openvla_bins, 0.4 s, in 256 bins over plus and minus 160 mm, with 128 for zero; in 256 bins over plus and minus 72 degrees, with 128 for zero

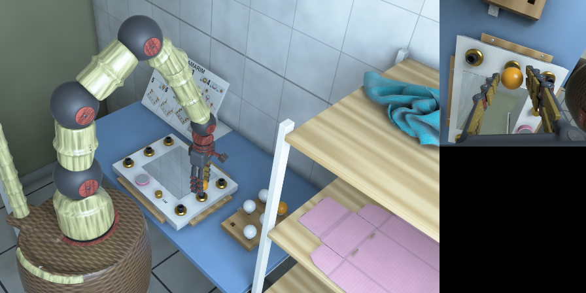R -64 133 1661, -4 75 66, -45 58 -68, 54. Base. Camera 1307, 5 -75 -66

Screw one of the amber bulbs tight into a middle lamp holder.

128 128 128 132 67 74 105 128 128 128
